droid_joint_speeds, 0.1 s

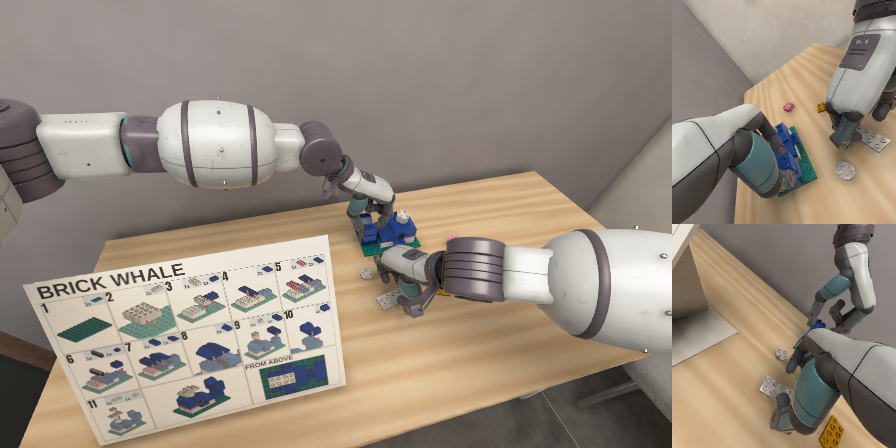R joints 108 50 -104 129 37 -54 59, 570 -52 35, -1 0 -100, 80 60 -1, 22, tips 24 28 133, 25 88 135, 8 54 93. L joints 114 42 -99 104 85 -41 -3, 714 22 91, 1 -2 -100, -42 91 -2, 13, tips 22 -34 152, 23 -80 154, 9 -56 79. Torso joints 403. Base. Head 11 46. Camera 226 15 595, 68 13 -72, 19 -98 0

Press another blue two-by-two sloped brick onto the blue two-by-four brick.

[0.00, 0.00, 0.00, -0.01, 0.00, 0.01, 0.00, 0.81, 0.000, 0.000, 0.000, 0.000, 0.000, 0.000, 0.000, 0.000, 0.000, -0.02, -0.01, 0.00, -0.02, -0.01, 0.01, -0.01, 1.00, 0.000, 0.000, 0.000, 0.000, 0.000, 0.000, 0.000, 0.000, 0.000, 0.000, 0.000, 0.000, 0.00, 0.00, 0.00]
